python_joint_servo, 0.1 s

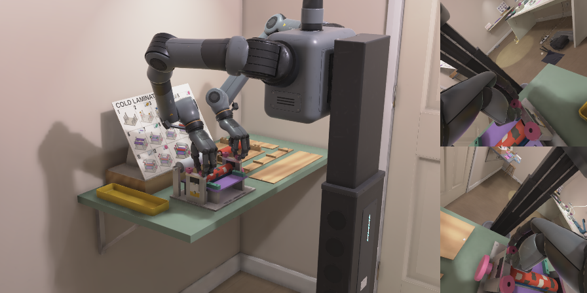R joints 89 46 -127 89 -39 61 39, 387 -124 123, 0 1 -100, -97 23 0, 15, tips 18 31 123, 25 62 123, 6 63 123, -14 43 56. L joints 89 34 -123 83 -49 72 30, 389 89 124, 0 0 -100, 98 -22 0, 15, tips 16 -30 123, 25 -63 125, 6 -61 124, -14 -42 57. Torso joints 761. Base. Camera -740 1518 799, 56 -77 -31, -80 -59 0
right.servo_j([1.546, 0.797, -2.213, 1.557, -0.686, 1.073, 0.685])
right.gripper.move(0.015)
right.move_thumb(0.018, 0.031, 0.123)
right.move_index(0.025, 0.062, 0.123)
right.move_middle(0.006, 0.063, 0.123)
right.move_ring(-0.014, 0.043, 0.056)
left.servo_j([1.559, 0.594, -2.141, 1.448, -0.852, 1.256, 0.532])
left.gripper.move(0.015)
left.move_thumb(0.016, -0.030, 0.123)
left.move_index(0.025, -0.063, 0.125)
left.move_middle(0.006, -0.061, 0.124)
left.move_ring(-0.014, -0.042, 0.057)
torso.move(0.761)
base.move(0.000, 0.000, 0.000)

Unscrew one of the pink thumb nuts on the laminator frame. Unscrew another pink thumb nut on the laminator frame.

right.servo_j([1.598, 0.645, -2.215, 1.507, -0.848, 1.228, 0.459])
right.gripper.move(0.000)
right.move_thumb(0.020, 0.061, 0.110)
right.move_index(0.024, 0.048, 0.119)
right.move_middle(0.006, 0.049, 0.117)
right.move_ring(-0.013, 0.043, 0.056)
left.servo_j([1.491, 0.752, -2.115, 1.517, -0.722, 1.096, 0.783])
left.gripper.move(0.001)
left.move_thumb(0.022, -0.062, 0.110)
left.move_index(0.024, -0.046, 0.118)
left.move_middle(0.006, -0.046, 0.117)
left.move_ring(-0.013, -0.042, 0.056)
